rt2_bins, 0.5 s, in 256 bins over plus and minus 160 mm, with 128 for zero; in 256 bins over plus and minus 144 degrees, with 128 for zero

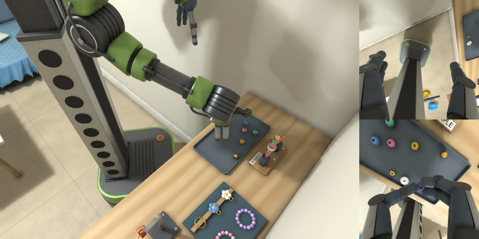R 387 -305 56, 13 -1 -99, -26 -97 -2, 5, tips 0 -10 130, 12 11 131, -12 12 131. L 318 24 255, 2 -2 -100, 18 -98 2, 126, tips 0 75 145, 12 -74 147, -12 -74 147. Base. Camera 202 -733 669, 6 64 -77, 99 -13 -3

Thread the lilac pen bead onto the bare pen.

0 197 104 181 126 123 128 255 128 128 128 128 128 128 128 128 128 128 128 128 128 128 128 0 128 128 128 128 128 128 128 128 128 128 128 128
